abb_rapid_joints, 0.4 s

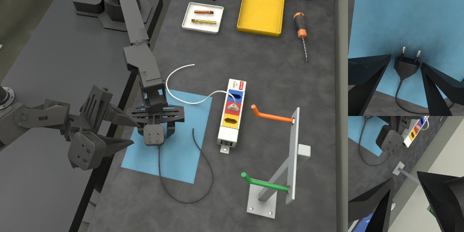R joints 63 -12 106 -38 50 109, 335 -144 254, 69 32 -64, 25 74 63, 35. L joints 60 42 61 4 66 -16, 339 -33 18, 5 -19 -98, 96 27 -1, 46. Camera 496 -371 789, -15 47 -87, 97 24 -3
T_ROB_R: MoveAbsJ [62.9,-12.4,106.4,-38.1,49.8,109.2], vmax, fine, tool0;
T_ROB_R: g_MoveTo 35.0;
T_ROB_L: MoveAbsJ [59.9,41.6,61.4,3.5,66.1,-15.5], vmax, fine, tool0;
T_ROB_L: g_MoveTo 46.0;

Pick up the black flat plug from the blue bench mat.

T_ROB_R: MoveAbsJ [63.5,-11.2,105.7,-38.9,49.8,110.3], vmax, fine, tool0;
T_ROB_L: MoveAbsJ [59.8,41.8,61.4,3.6,65.9,-15.5], vmax, fine, tool0;
